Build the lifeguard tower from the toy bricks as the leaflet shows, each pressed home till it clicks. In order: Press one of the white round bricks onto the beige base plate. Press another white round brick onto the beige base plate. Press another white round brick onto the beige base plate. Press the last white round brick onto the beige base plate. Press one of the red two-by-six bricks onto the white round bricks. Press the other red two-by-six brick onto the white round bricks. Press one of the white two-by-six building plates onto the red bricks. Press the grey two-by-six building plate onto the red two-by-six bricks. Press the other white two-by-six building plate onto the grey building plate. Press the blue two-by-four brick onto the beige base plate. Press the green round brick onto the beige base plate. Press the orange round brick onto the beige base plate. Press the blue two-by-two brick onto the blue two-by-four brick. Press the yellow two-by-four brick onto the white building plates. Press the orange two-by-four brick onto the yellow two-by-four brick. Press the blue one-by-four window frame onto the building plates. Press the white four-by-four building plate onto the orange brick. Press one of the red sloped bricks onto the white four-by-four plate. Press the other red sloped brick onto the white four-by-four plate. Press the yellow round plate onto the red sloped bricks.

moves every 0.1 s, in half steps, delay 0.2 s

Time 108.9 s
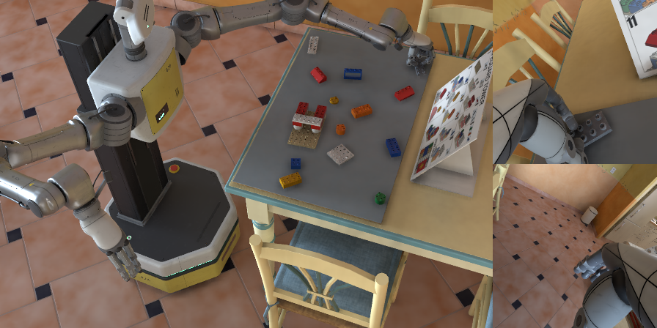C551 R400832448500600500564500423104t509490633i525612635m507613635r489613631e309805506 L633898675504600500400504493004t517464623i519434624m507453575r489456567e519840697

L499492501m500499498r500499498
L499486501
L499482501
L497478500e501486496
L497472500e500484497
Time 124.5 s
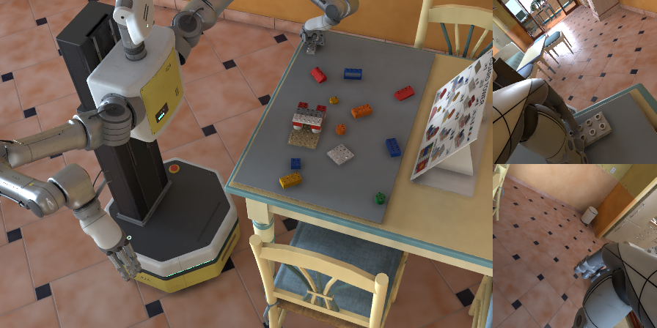C551 R400832448500600500564500423104t509490633i525612635m507613635r489613631e310805506 L538898713496600501598504481005t517464623i519434624m507453576r489457568e492824740

Lm500500497r500499497
Lt500495498m500500497
L499494501
L499488501r500499499
L499482501
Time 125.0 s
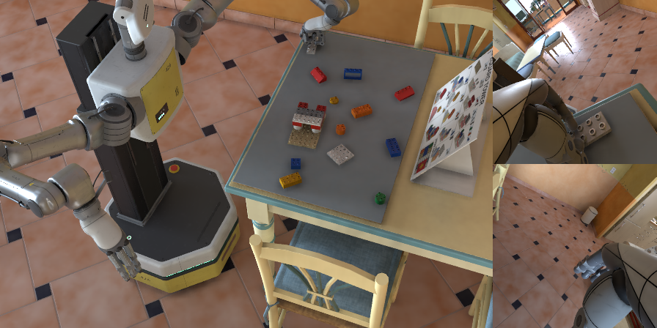C551 R400832448500600500564500423104t509490633i525612635m507613635r489613631e310805506 L538898713496600501598504481005t517464622i518434624m507453571r489456564e492824740

L499478499
L499472499
L497466500
L497458503
L499454501e496480499
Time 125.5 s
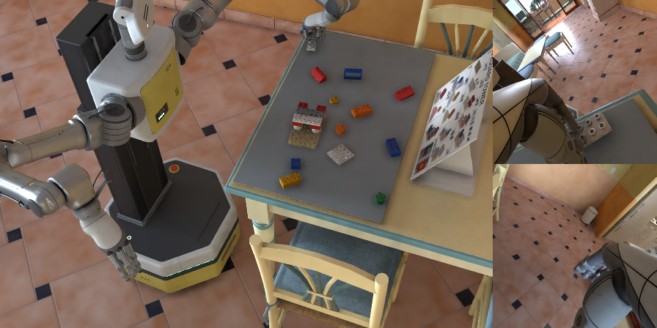C551 R400832448500600500564500423104t509490633i525612635m507613635r489613631e310805506 L539893712496600500598504481005t517464622i518434624m507453571r489455563e491823740

L499468501
hold
hold
L500500500
hold
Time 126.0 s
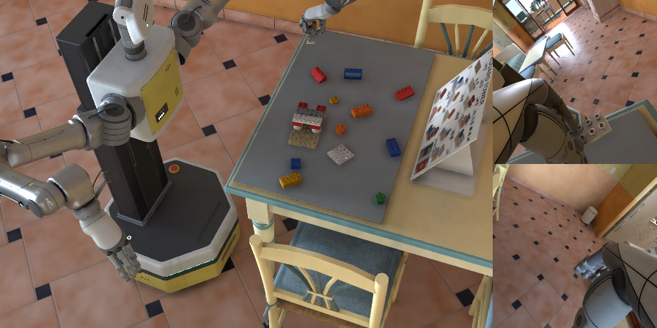C551 R400832448500600500564500423104t509490633i525612635m507613635r489613631e310805506 L538885713496600501598504481005t517464622i518434624m507453571r489455563e490819741

hold
L506496472500488500500
L514494443500474500500
L519492425500466500500t500495498i501506497
L514492421500464500500t500494498m500499499r500499499
